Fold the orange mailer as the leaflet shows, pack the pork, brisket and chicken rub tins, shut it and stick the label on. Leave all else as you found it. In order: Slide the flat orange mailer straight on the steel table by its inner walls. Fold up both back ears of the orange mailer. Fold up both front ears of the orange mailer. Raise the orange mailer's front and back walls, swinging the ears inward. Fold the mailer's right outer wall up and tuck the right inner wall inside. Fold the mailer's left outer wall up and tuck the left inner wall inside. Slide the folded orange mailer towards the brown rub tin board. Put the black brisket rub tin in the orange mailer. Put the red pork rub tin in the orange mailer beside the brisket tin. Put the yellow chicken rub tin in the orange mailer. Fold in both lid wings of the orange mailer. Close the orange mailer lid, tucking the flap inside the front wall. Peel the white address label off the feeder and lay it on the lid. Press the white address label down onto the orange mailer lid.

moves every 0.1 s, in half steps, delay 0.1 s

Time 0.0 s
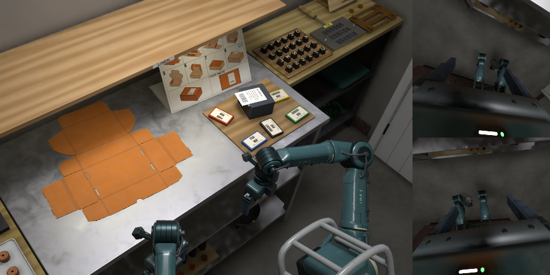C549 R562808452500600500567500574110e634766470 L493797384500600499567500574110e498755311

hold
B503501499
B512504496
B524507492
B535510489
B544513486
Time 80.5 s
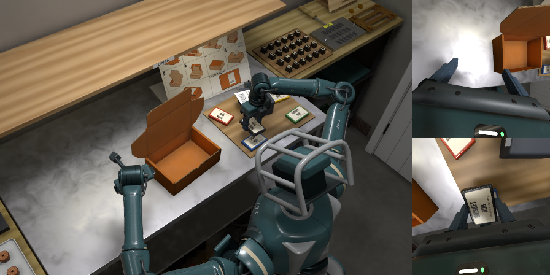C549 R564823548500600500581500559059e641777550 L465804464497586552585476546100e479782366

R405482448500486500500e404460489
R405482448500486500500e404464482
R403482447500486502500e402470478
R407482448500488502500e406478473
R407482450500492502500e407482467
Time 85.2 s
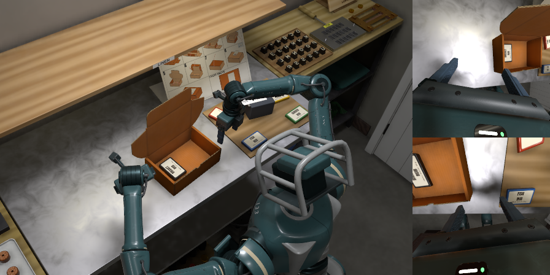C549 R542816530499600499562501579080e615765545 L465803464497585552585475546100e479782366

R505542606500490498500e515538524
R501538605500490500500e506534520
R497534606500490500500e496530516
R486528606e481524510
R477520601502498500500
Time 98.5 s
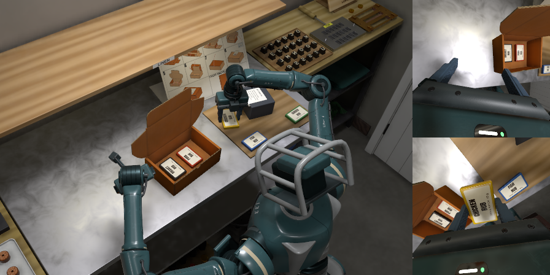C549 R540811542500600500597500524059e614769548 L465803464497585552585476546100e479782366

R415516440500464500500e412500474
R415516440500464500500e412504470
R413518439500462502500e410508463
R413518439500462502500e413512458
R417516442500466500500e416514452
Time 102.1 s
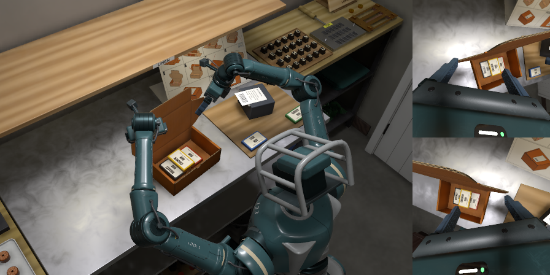C549 R516788542457590504530510595100e607769547 L471787500498586552595485529100e481766402

R472506508505486513500 L494504517
R489502502
L500498500500500500500
hold
hold
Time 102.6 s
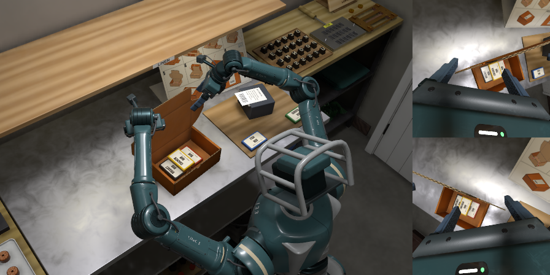C549 R510788545448586502518508598100e607772548 L469788505498586552596488524100e481767407

R490518500e498500500 L500518508
R482534500 L498534518
R475540501 L497542524
R479538501500502500494 L498536520500498500494
R490524498500514498500 L502524509498488502500
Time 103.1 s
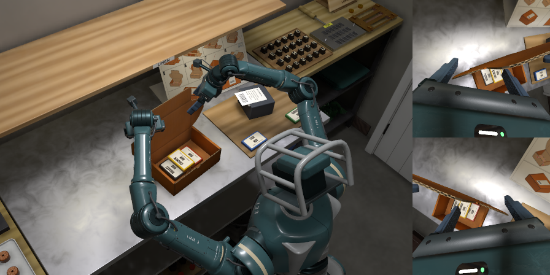C549 R507794545449586502518508598100e605774549 L469794508498586552596488524100e480769409

R503510497501526496489 L505510497493478503493
R510504494501530494500 L506504491493474503500
R510504494502530492494 L506506491493474503494
R507506495502532492500 L506506491491472502500e520474504
R506506493501532494494 L508508494491472502494e523472509
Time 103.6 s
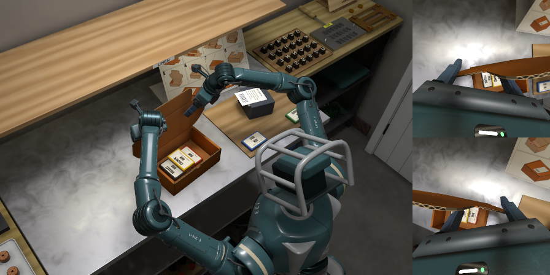C549 R507798545454588514539506592082e603771547 L470797508487588546590491542082e482766410

R508508494501530494500 L507510495491472504500
R506510493500530492494 L509512496491472504493
R506510493500530492500 L507512495491472504500
R506508493500530492460 L507510495491474502460
R508506494497518493460 L508506492492482498460
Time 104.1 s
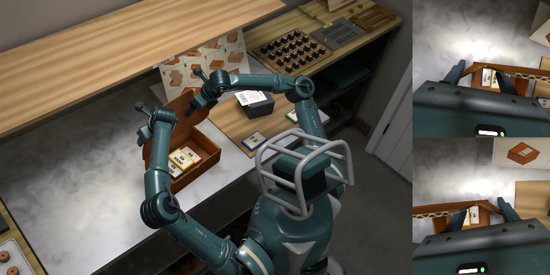C549 R509799543466590527564501577070e600766543 L472798505474590534576498565070e488760413

R508504490493506494460e497492493 L512504492493494494460
R507502487491502494460 L512502492494498492460
R505502489493502494460 L511500496495496493460
R502500490495504497465 L509500498497496493466
R502500492495504497500 L506500499497496495500
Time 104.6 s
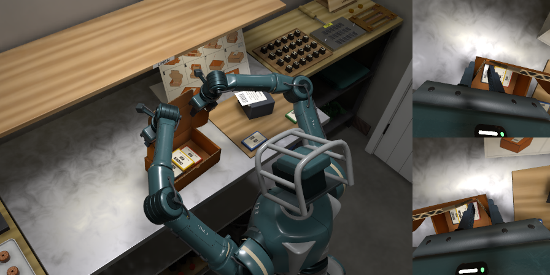C549 R511800541474593526571500570026e598765541 L474799503474593526570499572025e489759415

R499500496496504499500 L504498499499496496500
L504498501500496498500
R501500494501502504500 L506500499504498501500
R504502491504500509500 L509500498507500504500
R509504486511498515500 L514504491516502512500
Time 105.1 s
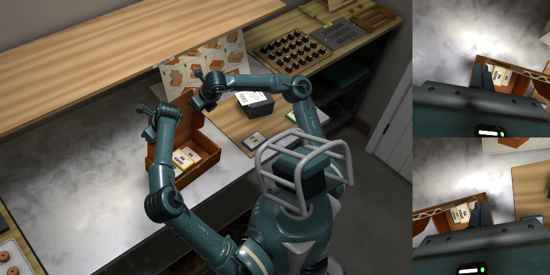C549 R512800540476594526574501567002e598764540 L474800502474594524567499574002e490758415

R514508483518498520500 L520508486523502517500
R517512477521500525500 L524510483526502522500
R519516478522500528500 L525512481528502523500e507484442
R519518478524498528500 L525516481528502523500
R517520479525498526500 L524518483526502522500
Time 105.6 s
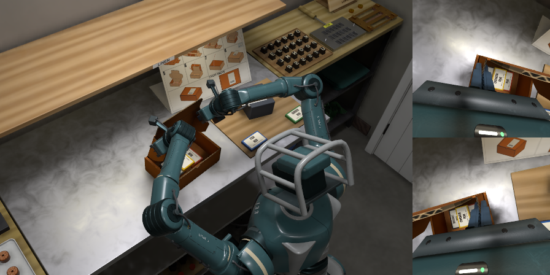C549 R516803536459581542574502567002e608763542 L478802498458581541567498574002e490755402

R515522481521498523500 L522520484524502520500
R515524481521498523500e515496499 L522522484522502519500
R514524483518498520500e507496497 L522524486519504517500e493508486
R512524484515498516528 L519522488516504512500e479520493
R505518489506498508500 L512516494509504504500e480518496
